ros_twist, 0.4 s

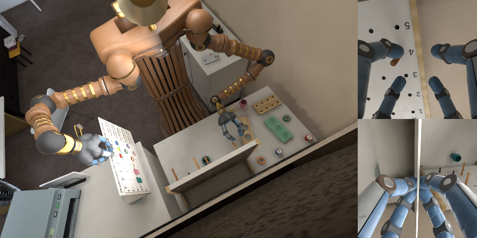R 440 -496 1350, 1 21 -98, 75 65 15, 3, tips 0 -11 178, 12 0 178, 1 12 178, -11 0 178. L 603 173 935, 97 -6 -22, -8 81 -59, 68, tips 0 43 179, 43 0 178, 0 -44 179, -43 0 178. Base. Camera 854 -187 2141, -43 7 -90, 48 86 -17

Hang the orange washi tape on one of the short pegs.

right_twist: {linear: {x: 0.000, y: 0.000, z: 0.000}, angular: {x: 0.00, y: 0.00, z: 0.00}}
right_gripper: {position: 0.000}
right_thumb: {thumb_x: 0.000, thumb_y: 0.000, thumb_z: 0.000}
right_index: {index_x: 0.000, index_y: 0.000, index_z: 0.000}
right_middle: {middle_x: 0.000, middle_y: 0.000, middle_z: 0.000}
right_ring: {ring_x: 0.000, ring_y: 0.000, ring_z: 0.000}
left_twist: {linear: {x: 0.118, y: 0.198, z: -0.054}, angular: {x: 0.03, y: 0.61, z: 0.03}}
left_gripper: {position: 0.067}
left_thumb: {thumb_x: 0.000, thumb_y: 0.000, thumb_z: 0.000}
left_index: {index_x: 0.000, index_y: 0.000, index_z: 0.000}
left_middle: {middle_x: 0.000, middle_y: 0.000, middle_z: 0.000}
left_ring: {ring_x: 0.000, ring_y: 0.000, ring_z: 0.000}
cmd_vel: {linear: {x: 0.000, y: 0.000}, angular: {z: 0.000}}
